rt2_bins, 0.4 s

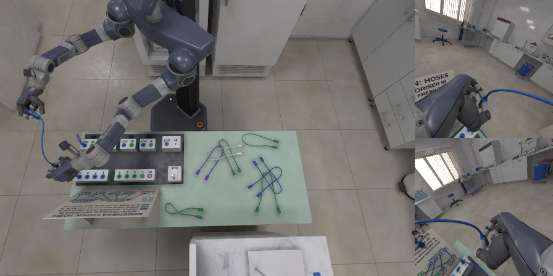R 682 -107 1069, 35 76 -55, 91 -42 0, 3, tips 19 33 107, 18 57 108, 7 45 63, -10 43 55, -22 42 51. L 749 128 1064, 22 -81 -54, -97 -26 -1, 3, tips 17 -34 107, 18 -58 108, 6 -45 62, -10 -43 56, -22 -42 51. Base. Camera 500 708 1963, -29 -22 -93, -68 73 4

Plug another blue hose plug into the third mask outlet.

0 126 128 72 128 128 127 255 128 128 128 128 128 128 128 128 128 128 128 128 128 128 128 126 128 57 128 128 128 255 128 128 128 128 128 128 128 128 128 128 128 128 128 128 128 128 128 128
